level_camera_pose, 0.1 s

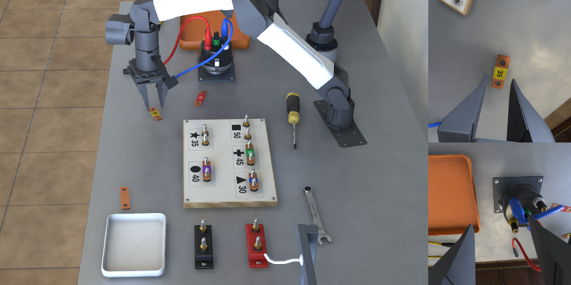R 37 875 1715, -6 100 -6, 22 -5 -97, 75. L -141 1006 1452, -1 100 0, -93 -1 -36, 33. Camera 1033, 0 61 79, 100 0 0
R509719679494600494522495403075 L465751613499600500407499464033

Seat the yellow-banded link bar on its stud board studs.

L465753613499600500407500464033
